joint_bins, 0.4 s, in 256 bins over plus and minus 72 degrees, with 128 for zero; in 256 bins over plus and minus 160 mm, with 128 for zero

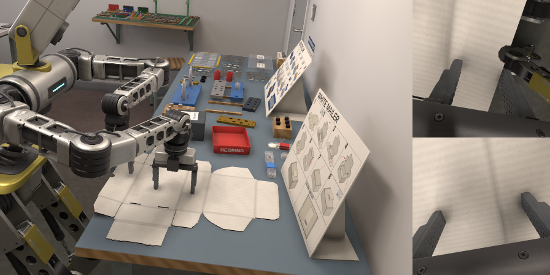R joints 83 22 -88 86 84 -89 -26, 475 -67 15, 0 0 -100, 100 -1 0, 98. L joints 89 12 -95 117 83 -87 15, 301 -19 27, 8 0 -100, -100 1 -8, 48. Torso joints 357. Base. Camera 654 -1108 677, -8 90 -43, 99 12 7

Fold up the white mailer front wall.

128 128 128 128 128 128 128 232 129 127 129 130 128 127 131 103 128 128 128 128
